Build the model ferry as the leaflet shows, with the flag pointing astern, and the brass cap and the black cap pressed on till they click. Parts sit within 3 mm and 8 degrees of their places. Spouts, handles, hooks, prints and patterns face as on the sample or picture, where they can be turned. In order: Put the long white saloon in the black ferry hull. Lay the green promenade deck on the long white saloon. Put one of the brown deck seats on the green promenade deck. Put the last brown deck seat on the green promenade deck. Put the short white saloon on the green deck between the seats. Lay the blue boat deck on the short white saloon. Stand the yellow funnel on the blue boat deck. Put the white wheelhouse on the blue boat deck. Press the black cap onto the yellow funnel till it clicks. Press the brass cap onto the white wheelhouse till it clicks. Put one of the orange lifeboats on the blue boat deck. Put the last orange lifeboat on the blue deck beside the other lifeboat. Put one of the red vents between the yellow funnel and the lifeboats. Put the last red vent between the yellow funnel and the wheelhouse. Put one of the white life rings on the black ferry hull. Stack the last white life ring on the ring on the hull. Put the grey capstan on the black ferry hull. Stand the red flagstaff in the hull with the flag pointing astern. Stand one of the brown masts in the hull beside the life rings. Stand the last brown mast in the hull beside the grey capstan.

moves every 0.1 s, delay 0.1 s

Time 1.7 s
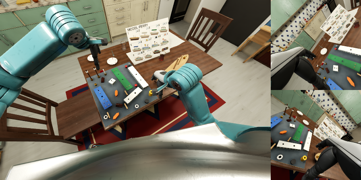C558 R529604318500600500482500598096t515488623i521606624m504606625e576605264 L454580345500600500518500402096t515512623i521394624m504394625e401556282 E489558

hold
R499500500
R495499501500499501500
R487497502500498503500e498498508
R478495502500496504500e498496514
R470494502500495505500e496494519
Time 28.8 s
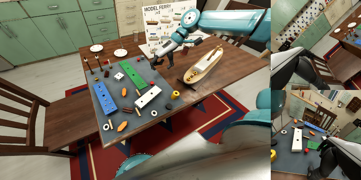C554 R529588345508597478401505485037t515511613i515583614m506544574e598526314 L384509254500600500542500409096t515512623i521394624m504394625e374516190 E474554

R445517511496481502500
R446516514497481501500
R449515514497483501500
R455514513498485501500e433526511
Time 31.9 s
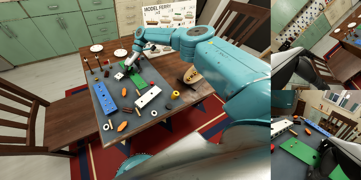C554 R498606353515596475413500450034t516513610i515580611m506544574e551543327 L384509254500600500542500409096t515512623i521394624m504394625e374516190 E474554

Rt499503502i500497502m500500499
Ri500495503m500500497
Rt500505500i501492498
Ri501494496m500500497
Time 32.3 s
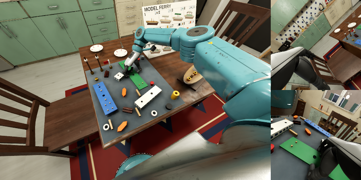C554 R498606353514596475413500450032t515515610i515580611m506544573e551543327 L384509254500600500542500409096t515512623i521394624m504394625e374516191 E474554

Rt500506497i501494496m500500497
Ri501493497
Rt500508498i501492498
hold
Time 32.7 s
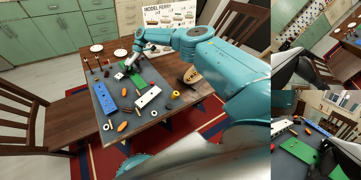C554 R498606353515596475413500450033t516514609i516580609m506544569e551543327 L384509254500600500542500409096t515512623i521394624m504394625e374516190 E474554

hold
Rt500510498i501490498m500500498
R500498500
R500493500t501511497i502489497
R500488500
R500485500t501512497i502488496m500500499
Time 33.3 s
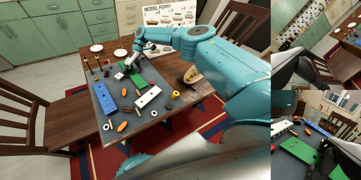C554 R498605353515596475413500450032t516514609i516580609m506544567e552543327 L384509254500600500542500409096t515512623i521394624m504394625e374516190 E474554

R499484500
R500485500t500513497i502486496m500501498
R500488500
Rt500515496i502485495
